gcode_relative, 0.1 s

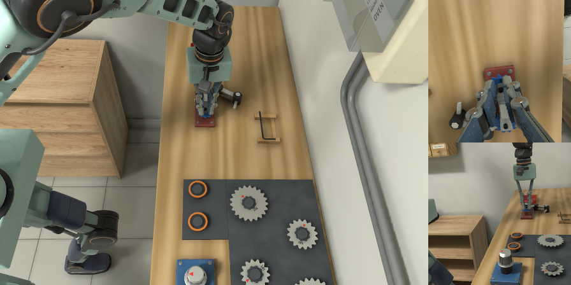R 470 304 68, 0 0 -100, -99 -15 0, 13. Base. Camera 440 -264 769, 6 55 -84, 100 -2 6

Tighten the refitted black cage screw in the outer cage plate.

G91 G1 X1.6 Y0.9 Z0.0 A0.2 B-0.4 C12.7 S12.6
